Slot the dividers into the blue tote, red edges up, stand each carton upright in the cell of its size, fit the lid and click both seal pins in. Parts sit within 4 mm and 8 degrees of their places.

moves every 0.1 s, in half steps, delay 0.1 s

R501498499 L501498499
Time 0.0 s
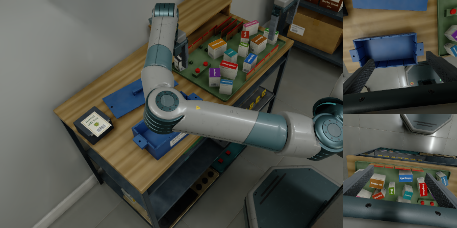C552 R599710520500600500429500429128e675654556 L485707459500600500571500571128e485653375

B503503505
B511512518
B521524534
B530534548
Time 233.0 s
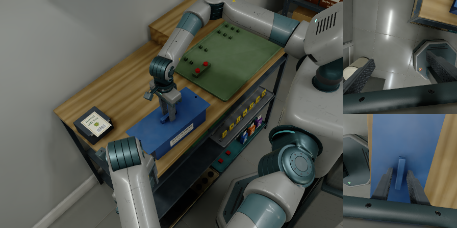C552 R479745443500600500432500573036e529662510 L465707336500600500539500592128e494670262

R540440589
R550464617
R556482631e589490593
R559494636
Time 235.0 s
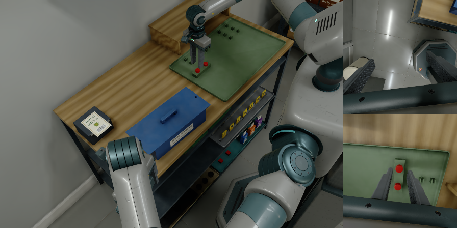C552 R512755523500600500432500573036e590671554 L465707336500600500539500592128e494670262

hold
hold
R503512500
R503526500
R504538498
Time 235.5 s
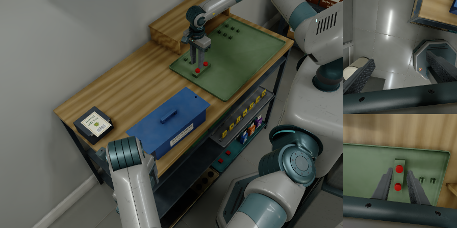C552 R512756523500600500432500573036e589672554 L466707336500600500539500592128e494670262

R504540498
R504540501
R504536501
R503524500
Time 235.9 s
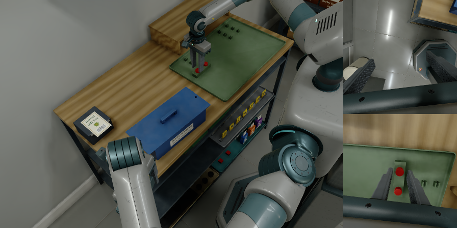C552 R512763523500600500432500573036e589675554 L465707336500600500539500592128e494670262

R503512500
hold
hold
R503498500500500500465
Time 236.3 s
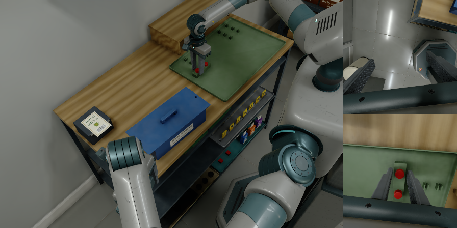C552 R512765523500600500432500573036e589676555 L466707336500600500539500592128e494670262

hold
hold
hold
R503496500
R503478500
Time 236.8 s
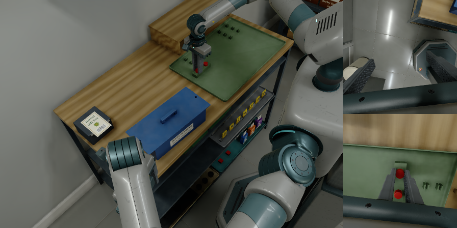C552 R512765523500600500432500573020e589676555 L466707336500600500539500592128e494670262

R503452500
R500418500
R500392497e506448497
R499378483
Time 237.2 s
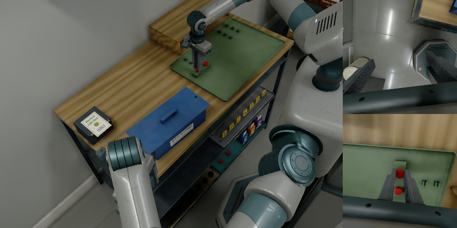C552 R512757523500600500432500573020e590672555 L466707336500600500539500592128e494670262

R500380462
R494408427
R490442396
R489472373e425472472
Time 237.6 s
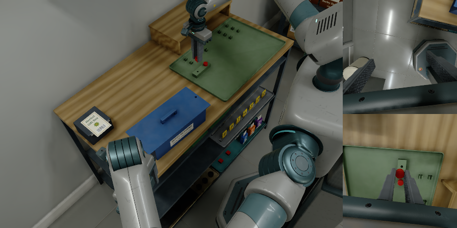C552 R512740516500600500432500573020e587663553 L466707336500600500539500592128e494670262

R490488363e418476468
R490496360e411478461
R490498360
R489500359
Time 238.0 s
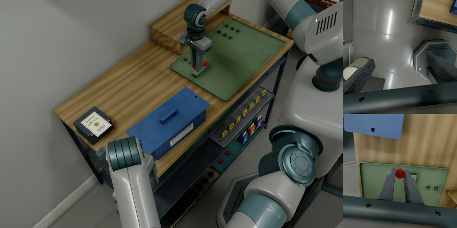C552 R510738494500600501432500573020e573659547 L465707336500600500539500592128e494670262

R490502363
R491514386
R495522417
R499520450
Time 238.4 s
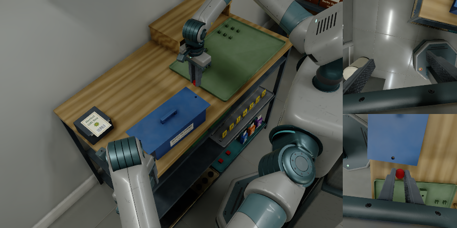C552 R508739473500600501432500573020e559659539 L465707336500600500539500592128e494670262

R502512477
hold
hold
hold
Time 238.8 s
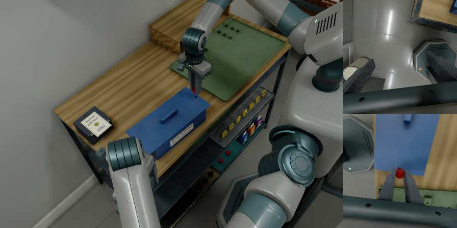C552 R507741469500600500432500573020e556660537 L466707336500600500539500592128e494670262

hold
R503512500
R504524501e496508499
R504534501
R504534501
